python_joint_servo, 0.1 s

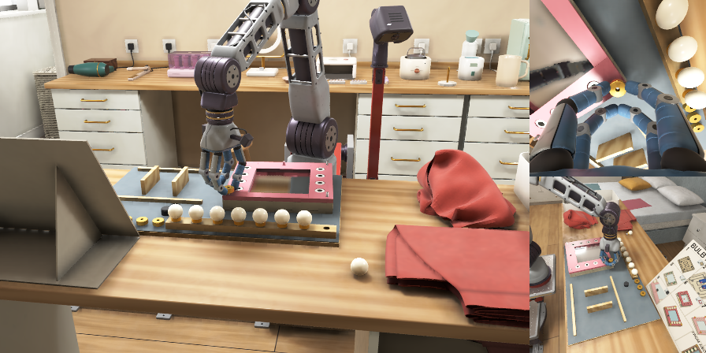R joints 22 10 110 0 61 9, 742 -177 869, -1 0 -100, 86 -51 0, 18, tips 19 -17 146, 18 17 146, -18 6 143, -18 -6 143. Torso joints 180. Base. Camera 1786 86 1314, -92 -15 -37, -15 99 -2
arm.servo_j([0.392, 0.174, 1.912, -0.008, 1.060, 0.152])
arm.gripper.move(0.018)
arm.move_thumb(0.019, -0.017, 0.146)
arm.move_index(0.018, 0.017, 0.146)
arm.move_middle(-0.018, 0.006, 0.143)
arm.move_ring(-0.018, -0.006, 0.143)
torso.move(0.180)
base.move(0.000, 0.000, 0.000)

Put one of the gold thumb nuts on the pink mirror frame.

arm.servo_j([0.386, 0.158, 1.933, -0.004, 1.058, 0.680])
arm.gripper.move(0.003)
arm.move_thumb(0.018, -0.002, 0.141)
arm.move_index(0.017, -0.003, 0.138)
arm.move_middle(-0.018, -0.002, 0.138)
arm.move_ring(-0.018, 0.003, 0.138)
